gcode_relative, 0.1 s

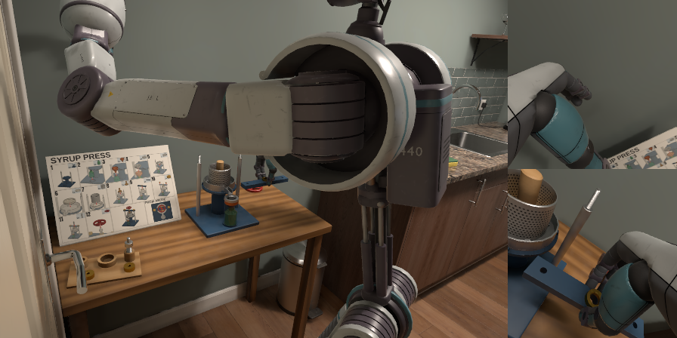R 492 -391 162, 1 -1 -100, 94 -33 1, 28, tips 22 31 153, 30 80 154, 6 80 155. L 862 46 618, 0 1 -100, -94 33 1, 119, tips 21 14 152, 30 -130 154, 6 -130 154. Base. Camera -184 685 705, 52 -77 -37, -80 -59 8

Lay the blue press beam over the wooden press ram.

T1 G91 G1 X3.9 Y10.8 Z20.0 A0.0 B-0.2 C-0.1 S13.8
